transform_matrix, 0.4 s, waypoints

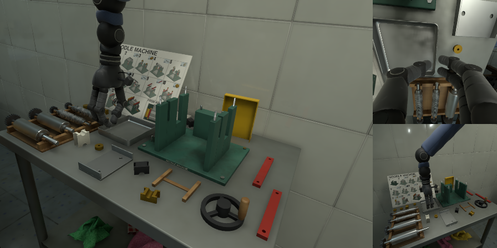R 747 -236 871, -8 5 -100, -87 49 9, 13, tips 0 -19 177, 15 17 178, -15 17 178. Camera 60 -482 1193, 91 -1 -42, 3 -100 8
matrix: -0.490 -0.868 -0.079 0.747 -0.872 0.488 0.045 -0.236 -0.001 0.091 -0.996 0.871; gripper: 0.013; thumb: 0.000 -0.019 0.177; index: 0.015 0.017 0.178; middle: -0.015 0.017 0.178

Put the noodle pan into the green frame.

matrix: -0.489 -0.868 -0.087 0.744 -0.872 0.487 0.045 -0.233 0.003 0.098 -0.995 0.830; thumb: 0.000 -0.019 0.176; index: 0.015 0.018 0.178; middle: -0.015 0.018 0.178
